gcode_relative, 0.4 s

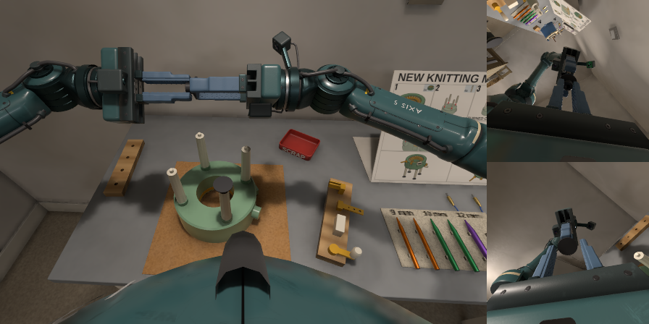R 447 68 341, 0 100 0, 71 0 -70, 47. L 449 96 342, 0 -100 0, 71 -1 70, 16. Base. Head 0 49. Camera 107 0 552, 66 0 -75, 0 -100 0

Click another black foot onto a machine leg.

T1 G91 G1 X0.4 Y9.3 Z-0.5
T2 G91 G1 X0.0 Y0.0 Z0.0 A0.0 B0.0 C0.0 S9.4
